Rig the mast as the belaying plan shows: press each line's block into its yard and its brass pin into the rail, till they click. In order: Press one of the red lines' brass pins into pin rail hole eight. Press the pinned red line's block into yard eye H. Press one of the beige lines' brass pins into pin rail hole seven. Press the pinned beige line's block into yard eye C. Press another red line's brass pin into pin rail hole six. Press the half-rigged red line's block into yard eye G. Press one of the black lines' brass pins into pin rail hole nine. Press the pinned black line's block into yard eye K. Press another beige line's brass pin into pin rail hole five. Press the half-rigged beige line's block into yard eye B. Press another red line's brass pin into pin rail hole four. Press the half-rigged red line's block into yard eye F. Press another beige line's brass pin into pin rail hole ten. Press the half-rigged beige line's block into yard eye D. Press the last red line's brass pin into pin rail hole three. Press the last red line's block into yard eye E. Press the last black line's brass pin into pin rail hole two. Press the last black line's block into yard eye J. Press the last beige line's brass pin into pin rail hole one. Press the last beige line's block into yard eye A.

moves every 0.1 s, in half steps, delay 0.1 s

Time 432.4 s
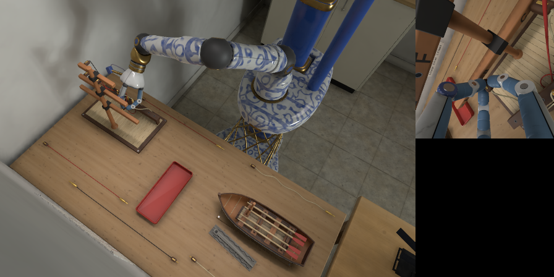C562 R432740414465574443539567563009t500493643i513506644m486506645e516660408

Rt500497500i502502499m498502499
hold
Rt500498500i501501500m499502500
Rt500493502i501501502m499502502
Rt500492502i501501502
R504500506t500493502i501501502
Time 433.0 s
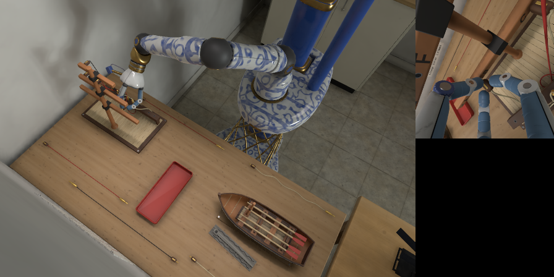C562 R432740414465574443539567563018t500486645i516508645m484509645e516660408

R509500513i501501501m500501501
R513500521498502498500t500498501i501501501e498500504
R518500525494504498500m499501501
R518502525482512497500
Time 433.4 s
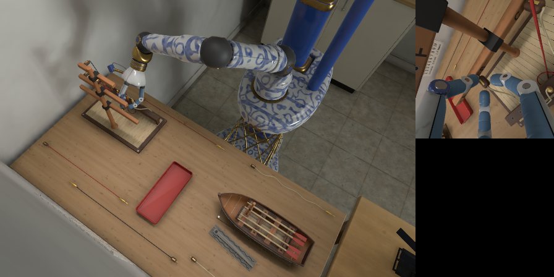C562 R434740417465574442540568562023t500481646i517509646m483510646e516659409

R513504521468522494500
R509508517457528491500
R509508513451528489500
R509508513449528487500
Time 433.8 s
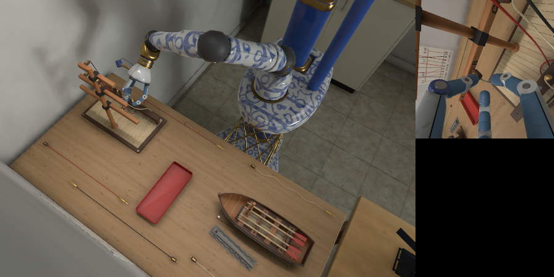C562 R436741421457560432551578537023t500480646i517510647m483510647e512659417

R509508513447526485500e473520546
R509508511445522484500e471528546
R509508511445518484500
R507508512445516484500
